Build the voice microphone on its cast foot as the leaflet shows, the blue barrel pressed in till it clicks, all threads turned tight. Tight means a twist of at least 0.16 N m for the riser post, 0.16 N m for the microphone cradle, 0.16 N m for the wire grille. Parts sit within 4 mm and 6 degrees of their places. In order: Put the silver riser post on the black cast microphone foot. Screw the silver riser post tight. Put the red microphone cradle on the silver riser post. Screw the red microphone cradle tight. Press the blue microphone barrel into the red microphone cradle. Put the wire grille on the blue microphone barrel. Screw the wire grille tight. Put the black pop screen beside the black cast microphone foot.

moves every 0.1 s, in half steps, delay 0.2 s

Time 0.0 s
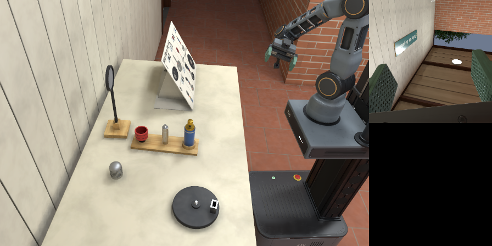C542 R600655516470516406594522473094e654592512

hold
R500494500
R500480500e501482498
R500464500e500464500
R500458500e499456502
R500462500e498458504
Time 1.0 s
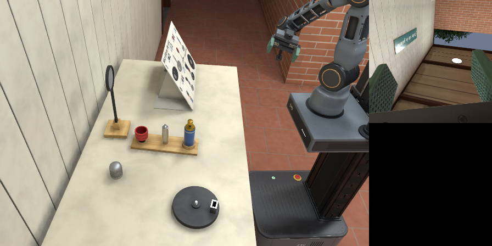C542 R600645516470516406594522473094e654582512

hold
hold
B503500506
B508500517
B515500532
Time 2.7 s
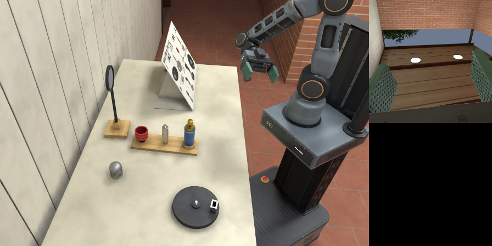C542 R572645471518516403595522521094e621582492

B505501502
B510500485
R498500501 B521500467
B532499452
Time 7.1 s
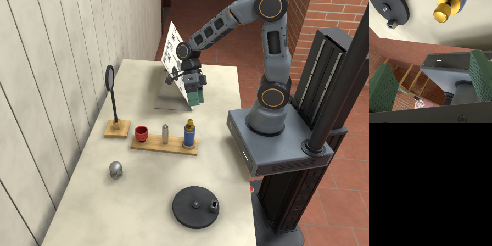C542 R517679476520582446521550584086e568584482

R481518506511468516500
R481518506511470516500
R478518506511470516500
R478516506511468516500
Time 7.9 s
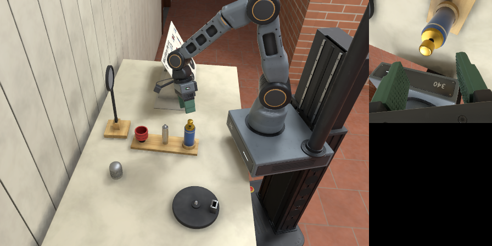C542 R508688479519594470468535588060e562586481

R474512511512468517500
R473512512511470516500
R472512511511470516500
R474514511512468514500
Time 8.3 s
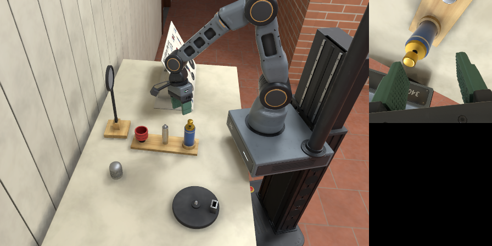C542 R503690481512598482444522580060e560586480

R474518511513468512500
R474528511513470512500
R477538510512474511500
R485536506508482506500
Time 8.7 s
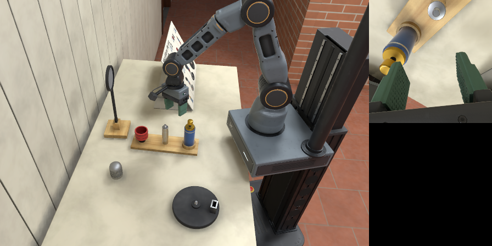C542 R497694484505600493425509565060e557588480

R492528504505490504500
R497514500
R500504500
hold
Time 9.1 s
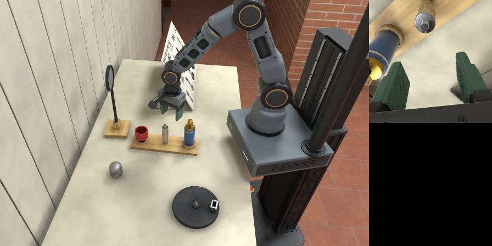C542 R493701486500600500416501554060e551590479

hold
R496506492
R489512482
R480520470
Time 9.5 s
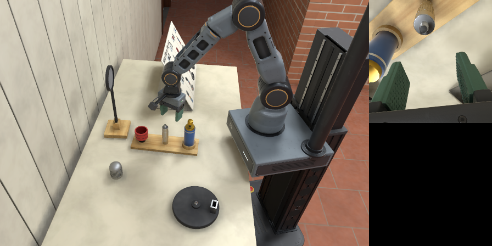C542 R493702485500600500416500554060e551590479

R476526462
R480536467
R487542478
R493546490
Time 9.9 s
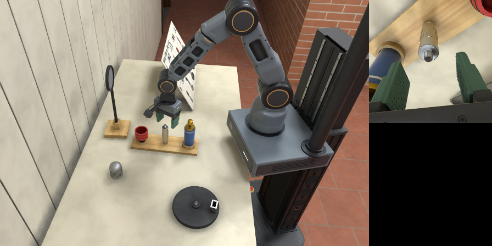C542 R488707479500600500416500554060e546593477

R497544498
R500536500
R500526500
R500512500
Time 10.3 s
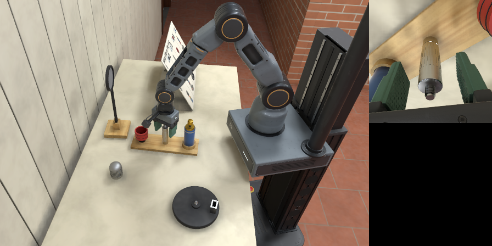C542 R487717477500600500416500554060e538598476

R500504500
hold
R502500501500500500460
R500500500500500500460
R500500500500500500460
hold
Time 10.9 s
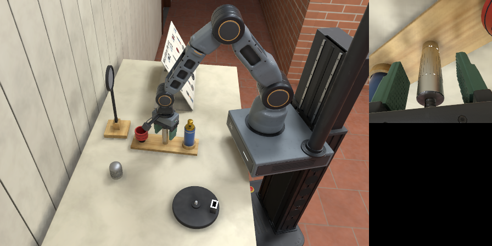C542 R487719477500600500416500554060e536600476

R500500500500500500460
R500500500500500500460
R500500500500500500460
hold
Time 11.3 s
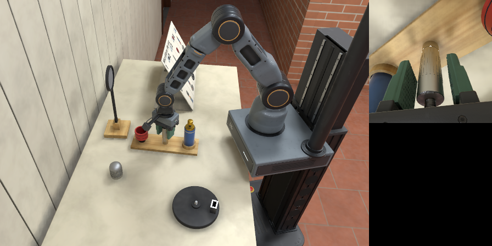C542 R487719477500600500416500554036e536600476

hold
hold
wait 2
R500486500
R502472497500498500500
